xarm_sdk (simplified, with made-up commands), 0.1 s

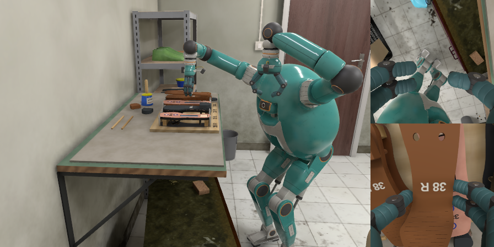R 484 -231 119, 1 0 -100, 59 81 1, 48, tips 0 -33 145, 12 32 146, -12 32 146. L 367 273 199, 0 0 -100, 65 -76 0, 35, tips 0 27 130, 12 -26 131, -12 -26 131. Base. Camera 1062 1178 466, -34 -88 -33, -93 37 -1
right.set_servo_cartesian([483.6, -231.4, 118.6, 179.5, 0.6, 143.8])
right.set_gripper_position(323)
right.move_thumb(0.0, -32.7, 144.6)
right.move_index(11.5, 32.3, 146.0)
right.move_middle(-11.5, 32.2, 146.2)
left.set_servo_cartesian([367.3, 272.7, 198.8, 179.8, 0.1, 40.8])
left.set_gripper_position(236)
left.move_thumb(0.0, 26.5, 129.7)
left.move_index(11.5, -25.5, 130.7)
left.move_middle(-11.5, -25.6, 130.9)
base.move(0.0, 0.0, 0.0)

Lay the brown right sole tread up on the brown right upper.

right.set_servo_cartesian([495.4, -209.8, 110.6, 179.4, 1.2, 154.0])
right.set_gripper_position(223)
right.move_thumb(0.0, -7.9, 136.8)
right.move_index(11.5, 12.1, 141.0)
right.move_middle(-11.5, 12.2, 141.1)
left.set_servo_cartesian([367.2, 272.6, 198.9, 179.8, 0.1, 40.8])
left.move_thumb(0.0, 26.1, 129.6)
left.move_index(11.5, -24.8, 130.6)
left.move_middle(-11.5, -25.1, 130.8)
base.move(0.2, 0.0, 0.0)
